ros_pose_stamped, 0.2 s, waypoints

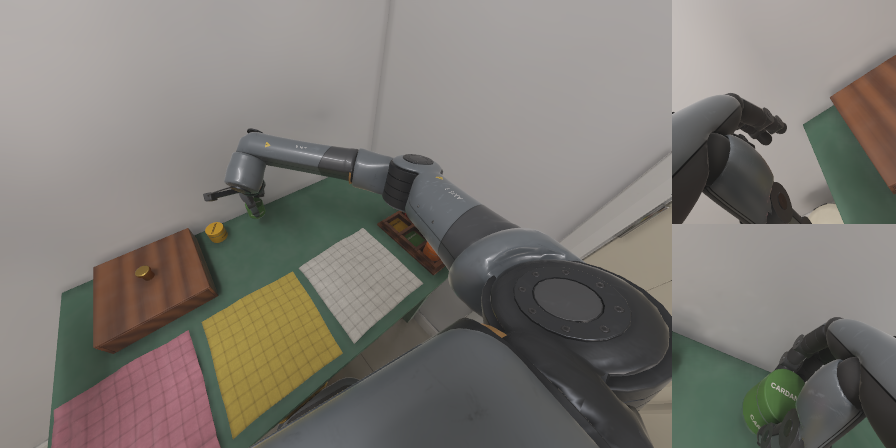R 681 -25 893, 5 -1 -100, 99 -9 5, 44, tips 16 15 123, 26 76 125, 6 75 125, -13 42 57. L 420 438 1059, 0 -1 -100, -96 -26 0, 96, tips 17 13 122, 29 -106 123, 6 -107 125, -18 -107 121. Base. Head -26 49. Camera 121 -34 1377, 59 -29 -75, -44 -90 0
right_pose: {position: {x: 0.6806, y: -0.0248, z: 0.8929}, orientation: {x: 0.739, y: 0.673, z: 0.015, w: 0.017}}
right_gripper: {position: 0.0443}
right_thumb: {thumb_x: 0.0164, thumb_y: 0.0148, thumb_z: 0.1235}
right_index: {index_x: 0.0262, index_y: 0.0758, index_z: 0.1246}
right_middle: {middle_x: 0.0056, middle_y: 0.0754, middle_z: 0.1246}
right_ring: {ring_x: -0.0134, ring_y: 0.0417, ring_z: 0.0572}
left_pose: {position: {x: 0.4198, y: 0.4380, z: 1.0589}, orientation: {x: 0.795, y: -0.607, z: 0.001, w: 0.003}}
left_gripper: {position: 0.0960}
left_thumb: {thumb_x: 0.0168, thumb_y: 0.0126, thumb_z: 0.1220}
left_index: {index_x: 0.0291, index_y: -0.1060, index_z: 0.1235}
left_middle: {middle_x: 0.0056, middle_y: -0.1069, middle_z: 0.1246}
left_ring: {ring_x: -0.0180, ring_y: -0.1070, ring_z: 0.1210}
base: {forward: 0.0000, left: 0.0000, turn_left: 0.000}
head: {pan: -0.451, tilt: 0.851}

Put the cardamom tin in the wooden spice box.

right_pose: {position: {x: 0.6504, y: -0.0652, z: 0.9109}, orientation: {x: 0.739, y: 0.673, z: 0.014, w: 0.016}}
right_gripper: {position: 0.0303}
right_thumb: {thumb_x: 0.0179, thumb_y: 0.0354, thumb_z: 0.1202}
right_index: {index_x: 0.0253, index_y: 0.0656, index_z: 0.1235}
right_middle: {middle_x: 0.0056, middle_y: 0.0659, middle_z: 0.1223}
right_ring: {ring_x: -0.0132, ring_y: 0.0411, ring_z: 0.0576}
left_pose: {position: {x: 0.4197, y: 0.4377, z: 1.0591}, orientation: {x: 0.792, y: -0.611, z: 0.000, w: 0.003}}
base: {forward: 0.0000, left: 0.0000, turn_left: -0.001}
head: {pan: -0.439, tilt: 0.850}
